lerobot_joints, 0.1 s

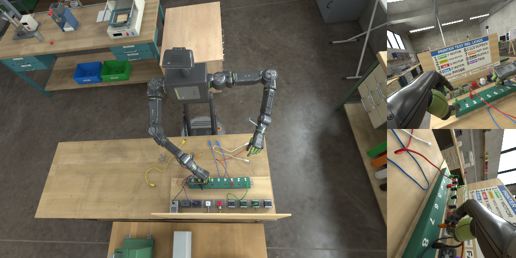R joints 67 6 -76 58 60 -31 -37, 656 98 85, 59 4 -80, 15 98 16, 0, tips 12 37 124, 25 53 127, 6 50 124, -10 43 56, -22 42 50. L joints 80 94 -89 108 123 -13 -12, 497 383 229, 43 -46 -78, -88 0 -48, 21, tips 15 -21 124, 15 -72 125, 6 -43 74, -10 -41 66, -22 -40 59. Torso joints 466. Base. Camera 938 236 1492, -44 -14 -89, -2 99 -15
{"right_j1.pos": 67.3, "right_j2.pos": 5.5, "right_j3.pos": -76.0, "right_j4.pos": 58.2, "right_j5.pos": 59.8, "right_j6.pos": -30.5, "right_j7.pos": -37.2, "right_grip.pos": 0, "right_thumb_x.pos": 11.8, "right_thumb_y.pos": 37.4, "right_thumb_z.pos": 124.4, "right_index_x.pos": 24.9, "right_index_y.pos": 53.0, "right_index_z.pos": 126.6, "right_middle_x.pos": 5.6, "right_middle_y.pos": 49.5, "right_middle_z.pos": 124.2, "right_ring_x.pos": -10.1, "right_ring_y.pos": 43.2, "right_ring_z.pos": 55.9, "right_little_x.pos": -22.1, "right_little_y.pos": 42.2, "right_little_z.pos": 50.4, "left_j1.pos": 79.9, "left_j2.pos": 93.8, "left_j3.pos": -89.2, "left_j4.pos": 108.3, "left_j5.pos": 122.8, "left_j6.pos": -13.1, "left_j7.pos": -12.2, "left_grip.pos": 22, "left_thumb_x.pos": 14.9, "left_thumb_y.pos": -21.2, "left_thumb_z.pos": 124.4, "left_index_x.pos": 15.2, "left_index_y.pos": -71.9, "left_index_z.pos": 125.5, "left_middle_x.pos": 6.1, "left_middle_y.pos": -43.2, "left_middle_z.pos": 74.3, "left_ring_x.pos": -9.7, "left_ring_y.pos": -40.5, "left_ring_z.pos": 65.8, "left_little_x.pos": -21.8, "left_little_y.pos": -39.5, "left_little_z.pos": 59.0, "t1.pos": 465.8, "forward.pos": 0.0, "left.pos": 0.0, "turn_left.pos": 0.0}

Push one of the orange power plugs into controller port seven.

{"right_j1.pos": 67.2, "right_j2.pos": 5.4, "right_j3.pos": -76.1, "right_j4.pos": 57.8, "right_j5.pos": 60.0, "right_j6.pos": -30.5, "right_j7.pos": -37.6, "right_grip.pos": 0, "right_thumb_x.pos": 16.8, "right_thumb_y.pos": 52.4, "right_thumb_z.pos": 119.4, "right_index_x.pos": 21.8, "right_index_y.pos": 42.0, "right_index_z.pos": 122.5, "right_middle_x.pos": 5.6, "right_middle_y.pos": 45.7, "right_middle_z.pos": 122.4, "right_ring_x.pos": -10.3, "right_ring_y.pos": 43.3, "right_ring_z.pos": 55.8, "right_little_x.pos": -21.7, "right_little_y.pos": 42.3, "right_little_z.pos": 50.3, "left_j1.pos": 79.9, "left_j2.pos": 93.6, "left_j3.pos": -89.2, "left_j4.pos": 108.2, "left_j5.pos": 122.8, "left_j6.pos": -13.1, "left_j7.pos": -12.2, "left_grip.pos": 22, "left_thumb_x.pos": 15.0, "left_thumb_y.pos": -21.0, "left_thumb_z.pos": 124.4, "left_index_x.pos": 15.0, "left_index_y.pos": -71.9, "left_index_z.pos": 125.5, "left_middle_x.pos": 5.7, "left_middle_y.pos": -43.3, "left_middle_z.pos": 73.7, "left_ring_x.pos": -9.7, "left_ring_y.pos": -40.6, "left_ring_z.pos": 65.9, "left_little_x.pos": -21.3, "left_little_y.pos": -39.6, "left_little_z.pos": 58.3, "t1.pos": 465.7, "forward.pos": -0.1, "left.pos": -0.1, "turn_left.pos": 0.0}
